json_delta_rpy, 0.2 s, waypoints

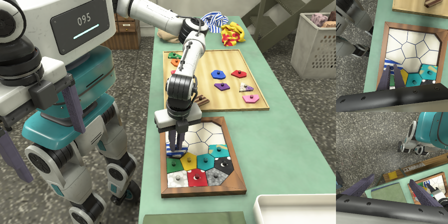R 300 -300 310, 0 0 -100, 0 100 0, 128. L 404 27 54, -10 10 -99, 70 72 0, 13. Base. Camera 662 -503 687, -36 68 -64, 89 46 -2

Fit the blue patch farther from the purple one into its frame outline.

{"right": {"position": {"x": 0.6, "y": -0.1, "z": -0.3}}, "left": {"position": {"x": 0.9, "y": -0.5, "z": -6.0}, "rotation": {"roll": 0.4, "pitch": 0.1, "yaw": 0.1}, "grip": 0.00}, "base": {"forward": 0.1, "left": 0.4, "turn_left": 0.0}}
